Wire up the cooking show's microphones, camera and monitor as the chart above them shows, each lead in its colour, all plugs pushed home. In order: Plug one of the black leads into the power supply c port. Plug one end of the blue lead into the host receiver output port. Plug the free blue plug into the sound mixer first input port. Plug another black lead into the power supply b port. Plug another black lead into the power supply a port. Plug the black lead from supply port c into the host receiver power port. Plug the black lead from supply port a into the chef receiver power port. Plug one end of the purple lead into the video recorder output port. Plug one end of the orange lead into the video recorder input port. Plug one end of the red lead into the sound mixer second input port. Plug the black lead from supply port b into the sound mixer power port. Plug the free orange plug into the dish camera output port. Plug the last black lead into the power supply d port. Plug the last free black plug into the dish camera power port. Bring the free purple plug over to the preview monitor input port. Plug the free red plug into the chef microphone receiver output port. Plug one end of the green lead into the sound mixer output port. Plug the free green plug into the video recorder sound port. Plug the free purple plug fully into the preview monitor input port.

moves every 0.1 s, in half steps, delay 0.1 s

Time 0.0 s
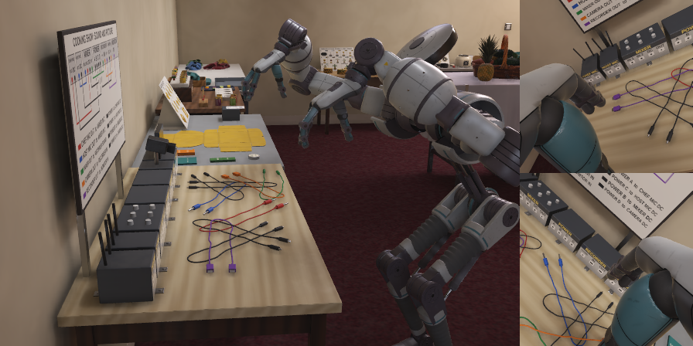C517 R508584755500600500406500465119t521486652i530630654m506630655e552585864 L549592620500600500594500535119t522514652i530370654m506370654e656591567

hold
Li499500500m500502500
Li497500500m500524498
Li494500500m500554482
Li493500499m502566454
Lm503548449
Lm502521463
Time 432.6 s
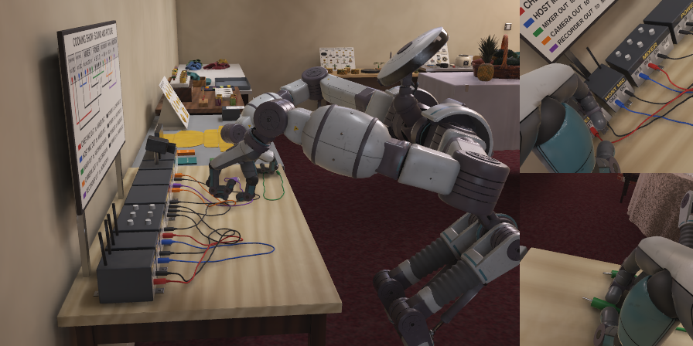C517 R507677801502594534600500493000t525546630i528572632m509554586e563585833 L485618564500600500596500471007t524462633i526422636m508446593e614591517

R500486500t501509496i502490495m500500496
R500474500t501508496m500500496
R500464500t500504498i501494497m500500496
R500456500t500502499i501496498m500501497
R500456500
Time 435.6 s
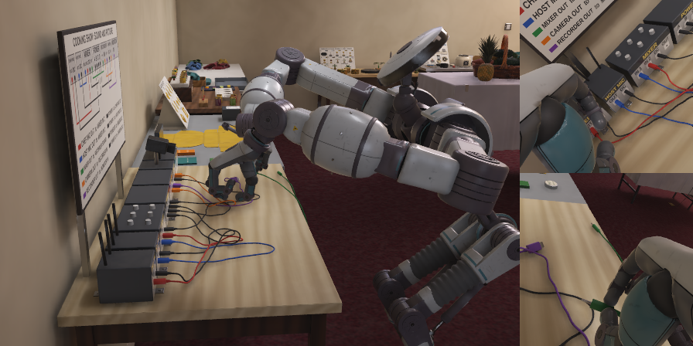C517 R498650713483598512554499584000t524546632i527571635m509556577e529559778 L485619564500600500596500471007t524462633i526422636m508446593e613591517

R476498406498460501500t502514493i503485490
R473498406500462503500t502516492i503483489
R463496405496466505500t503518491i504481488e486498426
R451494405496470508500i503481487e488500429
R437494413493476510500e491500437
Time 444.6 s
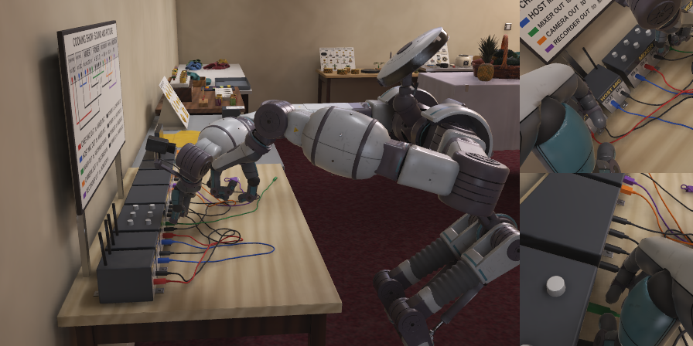C517 R436665642473595482502519598005t524540633i526577635m509554593e516598715 L486621568501600502596500471012t524465633i526419636m508446593e614592517

R546428526501496502500e497440561 L532550581514500495500
R554428540502492503500e500424574 L532554585515498497500
R555436559506486505500e503428592 L532554585515498497500
R557450572507482507500e507428599 L534554584515500497500e503512498
R559466581507480507500e516420604 L532554585516500495500e500510497
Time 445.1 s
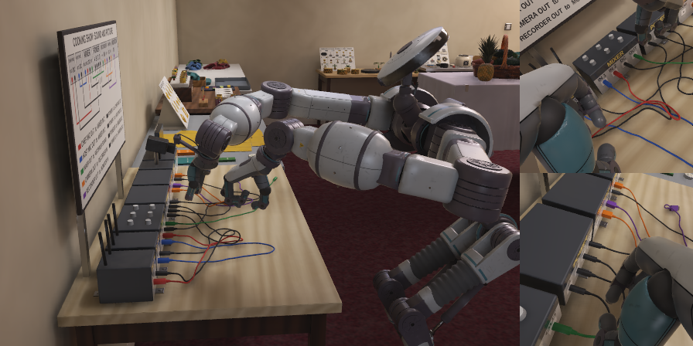C517 R448648650470594483496517598005t524540633i526577635m509554593e515583732 L495633588504599513596500472012t524465633i526419636m508446593e616595516

R561474587506480508500e527406602 L532554585516498495500e494508499
R566488591506480508500e531426604 L533558587516498495500e492512503
R566492591507478510500e530452606 L532552585515500497500
R564498592507478510500e532470608 L529550578512500496500
R564496592507478510500 L524542567512500496500
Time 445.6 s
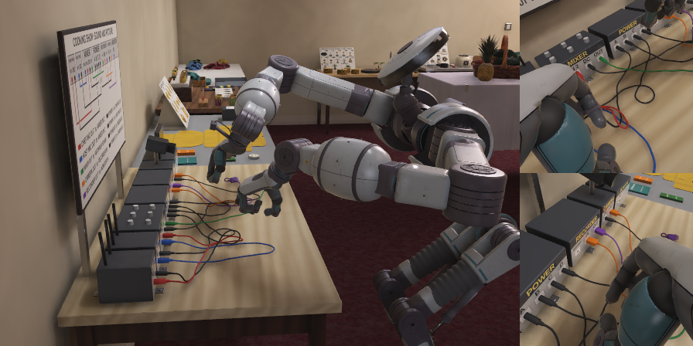C517 R464642672463591482476510597005t524540633i526577635m509554593e522565759 L503647611507596526596500473012t524465633i526419636m508446593e614598516

R564494592505478511500 L519532550510500497500
R563492587504478509500e542502615 L515522534507500500500
R558490579504480509500e542508605 L507510517504500499500
R551490570503482508500 L502504506
R536492553502486506500
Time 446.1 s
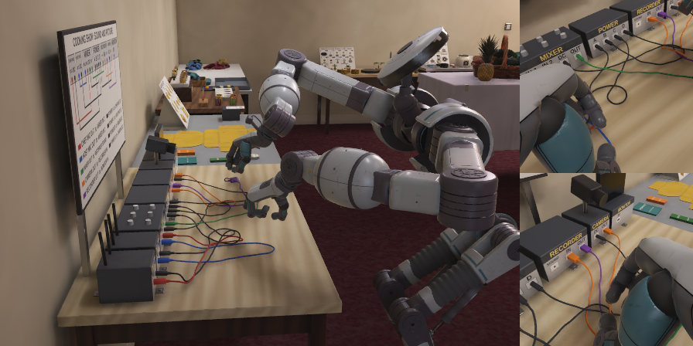C517 R480640695458588478457502590005t524540633i526577635m509554593e532562788 L508655623509594533596500473012t524465633i526419636m508446593e611600517

R523492535501492504500
R512496516
hold
hold
hold
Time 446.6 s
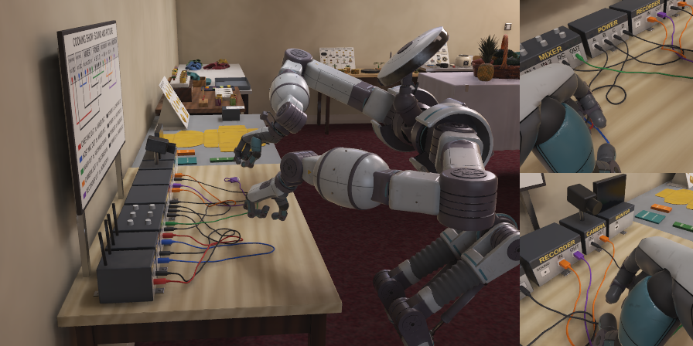C517 R486638703456586475451500587005t524540633i526577635m509554593e538563799 L508655623509594533596500473012t524465633i526419636m508446593e611600517

hold
B500498500
B499496500
B499494500
B499491500
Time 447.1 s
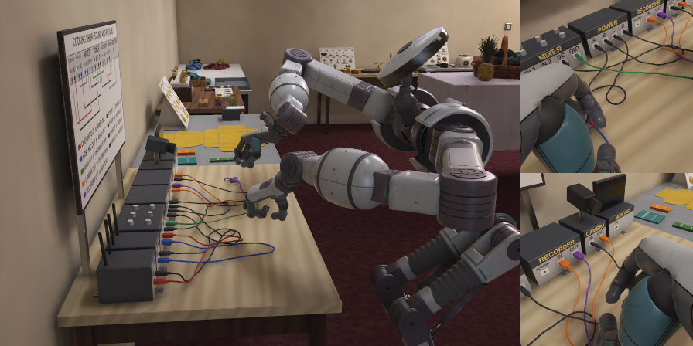C517 R486638703456587476451500587005t524540633i526577635m509554593e538563800 L508655623509594533596500473012t524465633i526419636m508446593e611600518

B499489500
B498486500
B497483500
B497481500
B497479500
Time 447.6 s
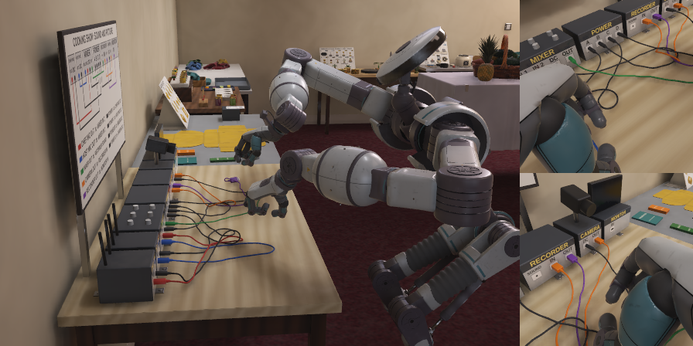C517 R486638709456587476451500587005t524540633i526577635m509554593e538563806 L508655630509594533596500473012t524465633i526419636m508446593e612600524

B497477500
B496474500
B496472500
B496470499
B495468499
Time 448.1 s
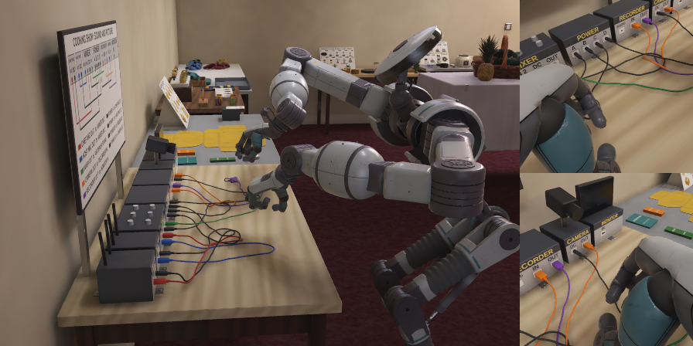C517 R487638722456587476451500587005t524540633i526577635m509554593e539563818 L509655642509594533596500473012t524465633i526419636m508446593e612600537

B495467500
B495465500
B495464500
B494462500
B494461500
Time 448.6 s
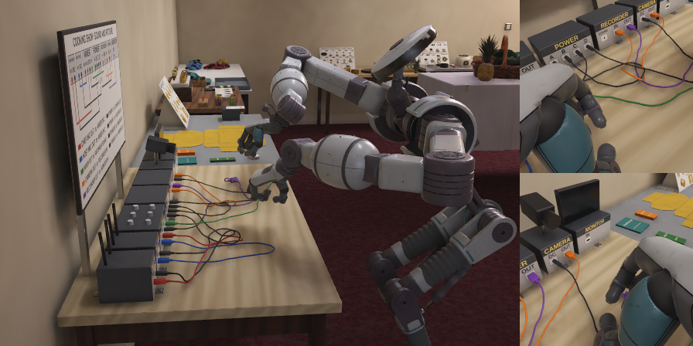C517 R488638740456587476451500587005t524540633i526577635m509554593e540563836 L510655660509594533596500473012t524465633i526419636m508446593e613600554

B494460500
B494460499
R500500500 B494459500
B494458500
B494458500
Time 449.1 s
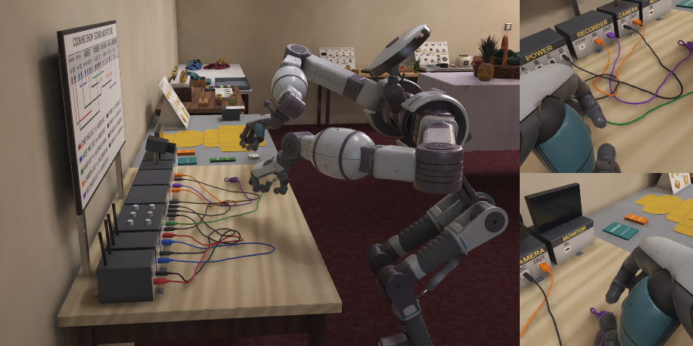C517 R489638761456587476451500587005t524540633i526577635m509554593e542563857 L511655681509594533596500473012t524465633i526419636m508446593e614600575

B494458499
B494458499
R500500500 B494458500
B494458500
B494458500
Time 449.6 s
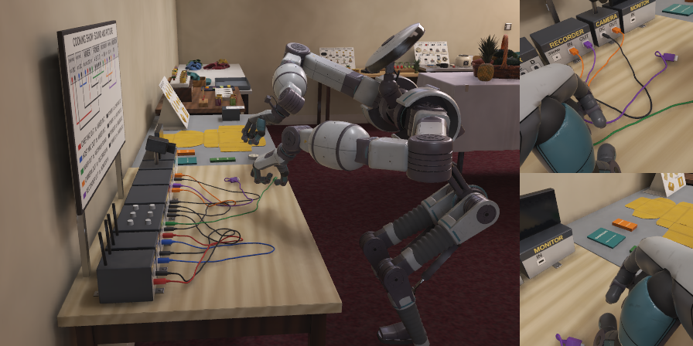C517 R490638783456587476452500587005t524540633i526577635m509554593e543563879 L512655703509594533596500473012t524465633i526419636m508446593e615600597

B494459500
B494460500
B494461500
B495463500
B495464500
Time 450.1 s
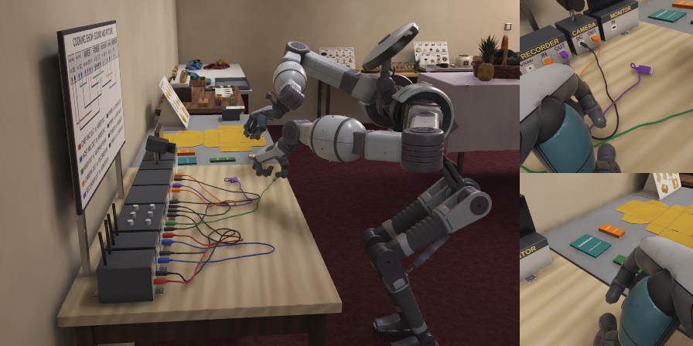C517 R492638805456587476452500587005t524540633i526577635m509554593e544563901 L513655725509594533596500473012t524465633i526419636m508446593e616600619

B495465499
B495466499
B495468500
B496470500
B496472500
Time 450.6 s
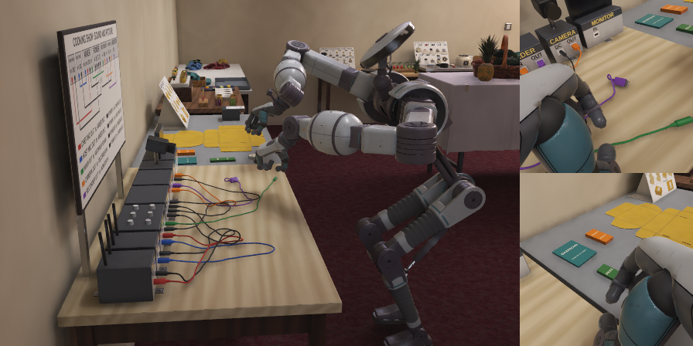C517 R493638823456587476452500588005t524540633i526577635m509554593e545563919 L514655743510594533596500473012t524465633i526419636m508446593e617600637

B496475500
B496477500
B497479500
B497481500
B498483500
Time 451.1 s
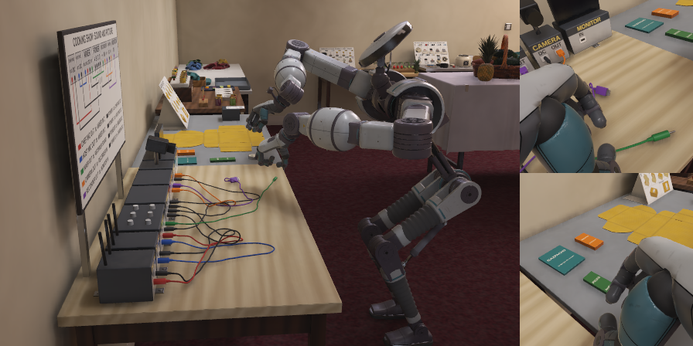C517 R494638836456587476452500588005t524540633i526577635m509554593e546563932 L515655756509594533596500473012t524465633i526419636m508446593e618600650

B498486500
B499488500
B499491500
B499494500
B499497500
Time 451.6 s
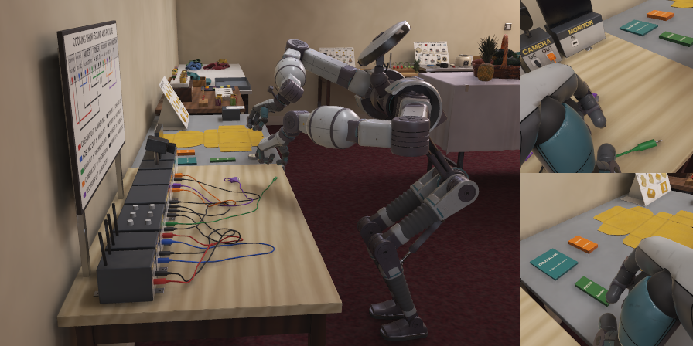C517 R494638843456587476452500588005t524540633i526577635m509554593e546563939 L515655763510594533596500473012t524465633i526419636m508446593e618600657

hold
hold
hold
hold
hold
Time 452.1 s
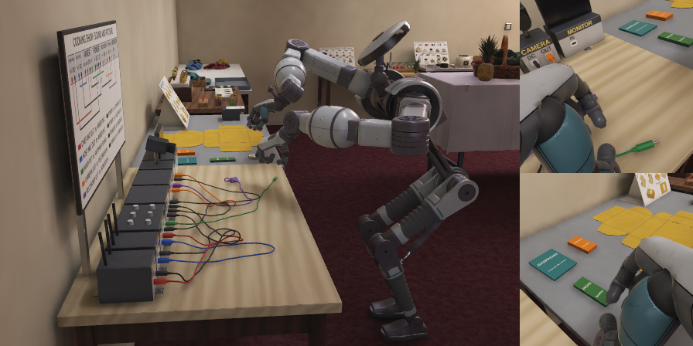C517 R494638844456587476452500588005t524540633i526577635m509554593e547563940 L516655764510594533596500473012t524465633i526419636m508446593e618600657

L502516513
L504534529500502500500
L506552542
L507558547500502500500
L507556544
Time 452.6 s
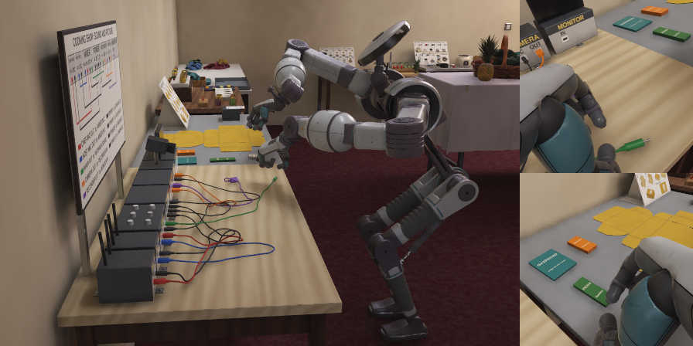C517 R494638844456587476452500588005t524540633i526577635m509554593e547563940 L516662770510594533596500472012t524465633i526419636m508446593e615602659

L506552535498502501500
L505546524e477510509
L502540513
L501532504
L501528502
